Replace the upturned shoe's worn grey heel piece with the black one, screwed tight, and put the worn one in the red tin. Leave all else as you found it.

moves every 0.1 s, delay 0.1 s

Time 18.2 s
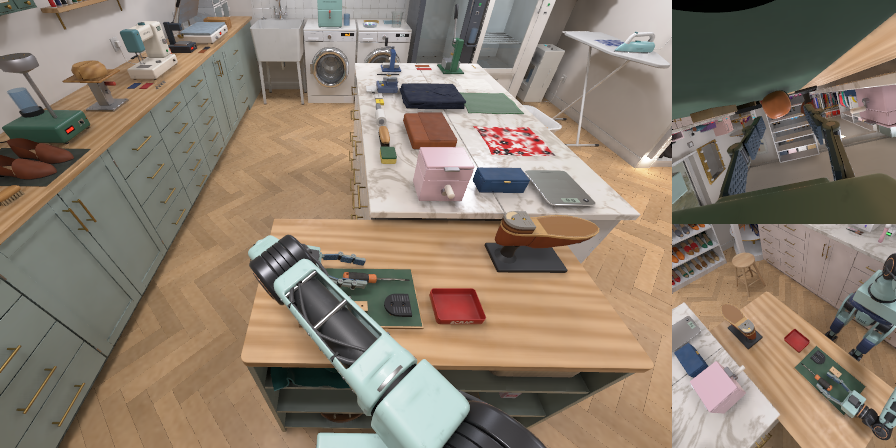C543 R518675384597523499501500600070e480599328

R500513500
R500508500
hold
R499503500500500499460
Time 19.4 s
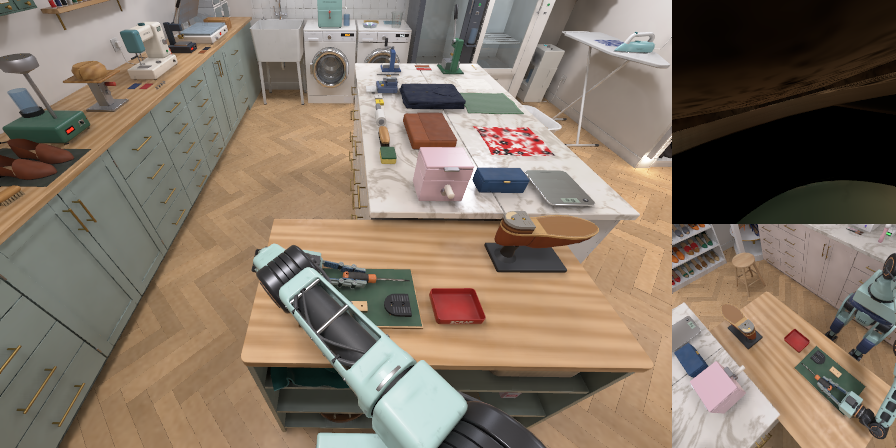C543 R518682385597525500500500600032e482604329

hold
R500488499
R500475499
R500470500500500499500
R500474500
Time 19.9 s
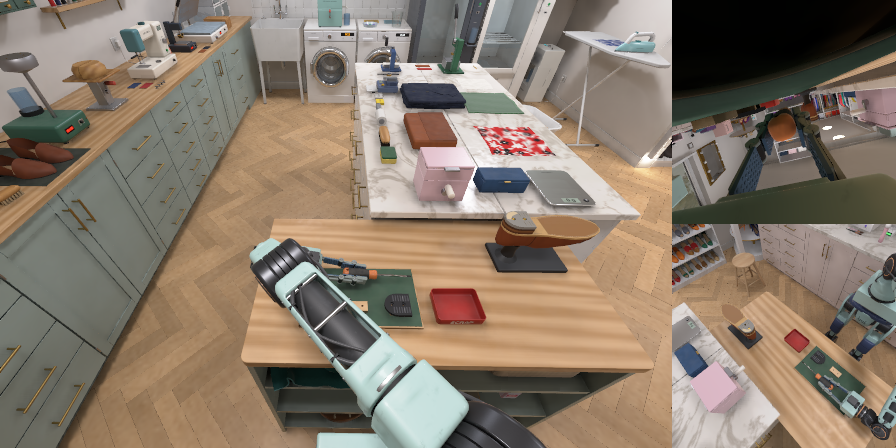C543 R518675384597523500500500600032e481600328

R500485500
R500495500
hold
R500500500
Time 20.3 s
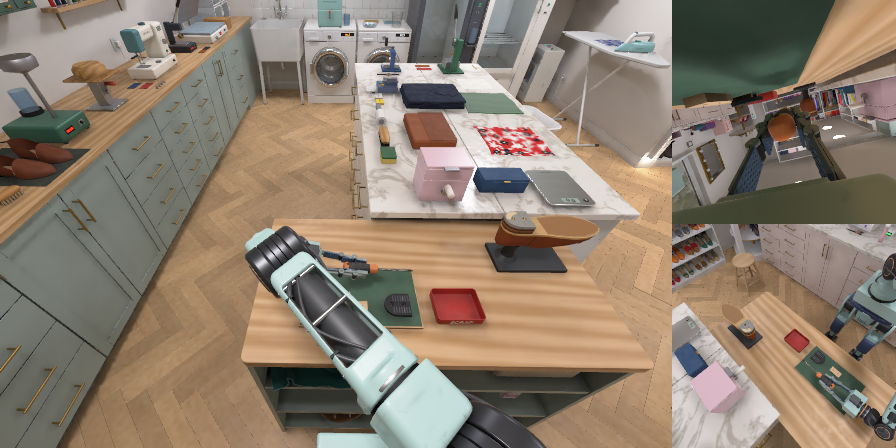C543 R518669384597523500500500600032e480592328

hold
B500499500
B500495500
B500491500
B499487500
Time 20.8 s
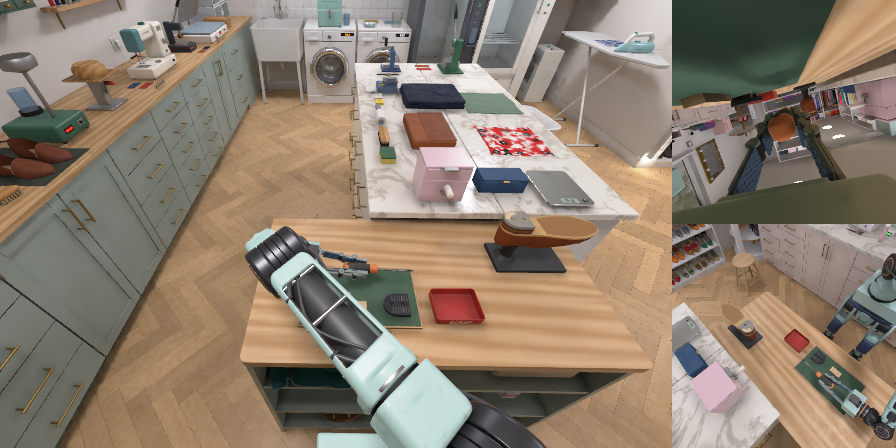C543 R518669384597523500500500600032e479592328

B499483500
B499480501
B500477501
B500474500
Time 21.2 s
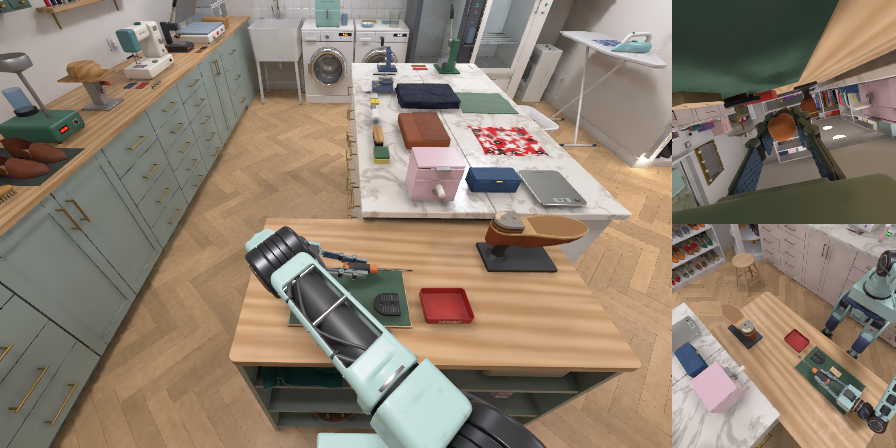C543 R518669384597523500500500600032e478592328

B499472500
B499469500
B499467501
B499465501
